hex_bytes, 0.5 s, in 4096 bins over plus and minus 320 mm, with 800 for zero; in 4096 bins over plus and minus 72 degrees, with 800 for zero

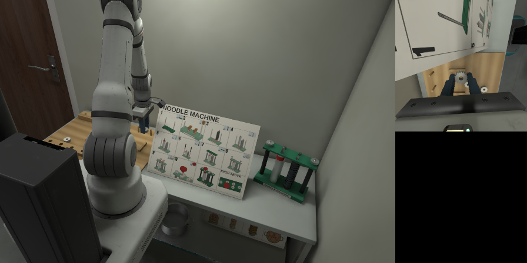R -190 671 959, 1 100 0, -26 0 -96, 29. Base. Camera 814, 4 57 82, 100 -6 0

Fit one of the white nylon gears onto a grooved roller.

8868004AE7F97F97C6FFF800800800
